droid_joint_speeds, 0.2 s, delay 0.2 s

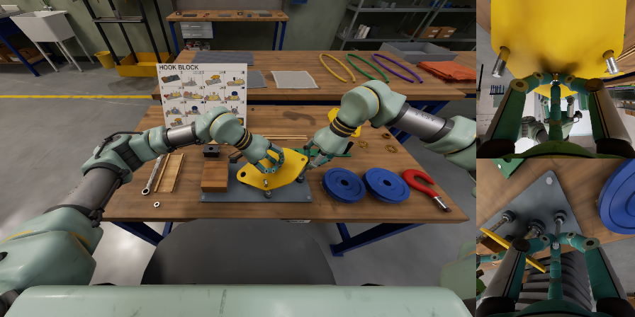R joints 81 57 -77 114 -117 106 -7, 440 -246 933, -2 22 -98, -87 -48 -9, 4, tips 0 -9 146, 10 6 145, -8 5 145. L joints 70 19 -74 109 -122 69 95, 437 -128 942, 2 -72 -70, 88 35 -33, 13, tips 0 15 146, 13 -7 147, -13 -7 147. Torso joints 336. Base. Head 0 50. Camera 103 -1 1366, 64 0 -77, 0 -100 0

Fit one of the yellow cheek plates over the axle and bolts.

[0.00, 0.00, 0.00, 0.01, 0.00, 0.00, 0.01, 1.00, 0.000, 0.000, 0.000, 0.000, 0.000, 0.000, 0.000, 0.000, 0.000, 0.00, 0.00, 0.00, 0.00, 0.00, 0.00, 0.00, 1.00, 0.000, 0.000, 0.000, 0.000, 0.000, 0.000, 0.000, 0.000, 0.000, 0.000, 0.000, 0.000, 0.00, 0.00, 0.00]
